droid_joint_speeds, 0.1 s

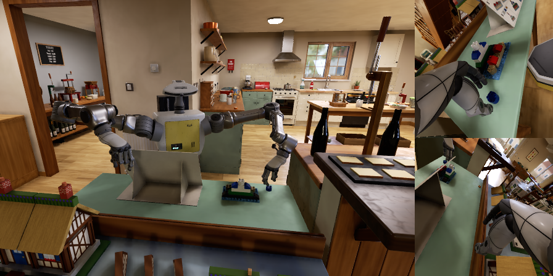R joints 126 112 -107 133 115 -58 -2, 463 -357 259, -2 -1 -100, 71 70 -2, 34, tips 13 16 134, 16 86 135, 7 47 80, -11 43 71. L joints 63 96 -71 118 126 -48 -53, 505 378 58, 0 0 -100, -27 96 0, 51, tips 13 -17 134, 26 -85 135, 7 -85 135, -11 -44 71. Torso joints 543. Base. Camera 1336 -342 637, -88 36 -30, 38 92 0

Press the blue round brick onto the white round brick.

[0.00, 0.00, 0.00, 0.00, 0.00, 0.00, 0.00, 0.67, 0.000, 0.000, 0.000, 0.000, 0.000, 0.000, 0.000, 0.000, 0.000, 0.000, 0.000, 0.000, -0.04, -0.01, -0.01, -0.01, -0.02, 0.04, -0.03, 0.51, 0.000, 0.000, 0.000, 0.000, 0.000, 0.000, 0.000, 0.000, 0.000, 0.000, 0.000, 0.000, 0.000, 0.000, 0.000, 0.00]
